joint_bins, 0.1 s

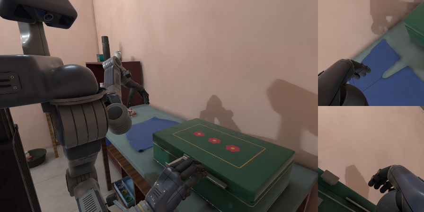R joints 88 -28 4 121 108 -91 -87, 303 -336 133, 94 0 -35, 35 0 94, 62, tips 15 7 125, 21 83 125, 4 86 125, -12 84 122, -27 87 109. L joints -56 76 53 122 -64 -107 -48, 427 170 214, 0 0 -100, -100 -1 0, 96, tips 15 12 123, 21 -106 124, 4 -106 125, -13 -107 122, -28 -104 102. Torso joints 481. Base. Camera 25 -599 450, 55 79 -28, 81 -58 -3

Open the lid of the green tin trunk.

128 127 123 122 132 130 121 139 128 132 128 128 126 128 128 127 128 128 127 128 128 127 128 128 128 128 128 128 128 128 255 128 128 128 128 128 128 128 128 128 128 128 128 128 128 128 128 128 128 128
